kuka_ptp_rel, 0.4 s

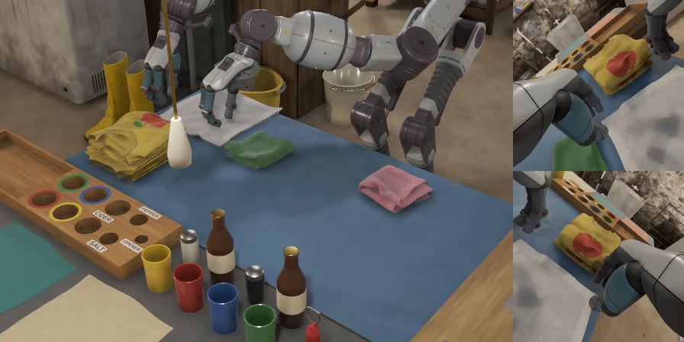R joints 119 36 -78 68 66 -60 27, 1016 -225 878, 3 0 -100, 99 14 3, 27, tips 21 34 153, 30 82 155, 6 82 154. L joints 107 10 -52 63 35 -77 31, 1012 -19 878, 3 0 -100, -99 13 -3, 27, tips 21 -34 153, 30 -82 154, 6 -82 154. Torso joints 291. Base. Camera 2213 1158 1805, -63 -55 -55, -65 76 -3

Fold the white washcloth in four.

R: PTP_REL {A1 -2.58, A2 -0.52, A3 0.06, A4 -0.80, A5 -2.01, A6 2.12, A7 0.97}
R: GRIP(27.3)
L: PTP_REL {A1 -2.24, A2 -0.17, A3 -0.28, A4 -0.58, A5 -1.07, A6 2.54, A7 -0.37}
L: GRIP(27.1)
